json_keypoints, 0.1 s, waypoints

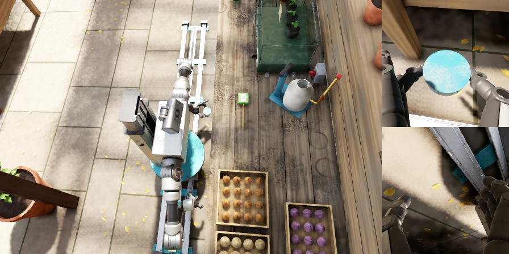R 159 -329 146, 6 27 -96, -81 57 11, 115, tips 0 -67 145, 23 66 147, 0 66 147, -23 66 147. L 202 409 195, 82 12 -57, 9 -99 -8, 58, tips 0 42 145, 23 -89 140, 0 -33 146, -23 -78 145. Base. Camera 395 -626 2253, -14 39 -91, 99 8 -11
{"right": {"points": [152.2, -361.2, 261.7, 214.4, -367.7, 138.9, 104.1, -290.6, 153.6], "thumb": [0.0, -67.4, 145.2], "index": [23.0, 65.9, 146.8], "middle": [0.0, 65.7, 147.0], "ring": [-23.0, 65.9, 146.6]}, "left": {"points": [104.3, 394.8, 262.9, 205.7, 370.4, 191.9, 198.7, 447.9, 198.2], "thumb": [0.0, 42.3, 144.6], "index": [23.0, -88.9, 140.1], "middle": [0.0, -33.4, 146.4], "ring": [-23.0, -77.7, 144.9]}, "base": [0.0, 0.0, 0.000]}

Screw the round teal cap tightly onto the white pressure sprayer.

{"right": {"points": [152.1, -361.1, 261.1, 214.6, -367.8, 138.4, 103.8, -290.4, 153.0], "thumb": [0.0, -67.3, 145.1], "index": [23.0, 65.0, 146.7], "middle": [0.0, 66.0, 146.9], "ring": [-23.0, 64.7, 146.5]}, "left": {"points": [105.4, 394.8, 262.6, 206.3, 378.0, 192.4, 200.6, 440.3, 197.4], "thumb": [0.0, 32.5, 143.6], "index": [23.0, -89.2, 140.1], "middle": [0.0, -19.4, 143.4], "ring": [-23.0, -77.8, 144.5]}, "base": [0.0, 0.5, 0.000]}
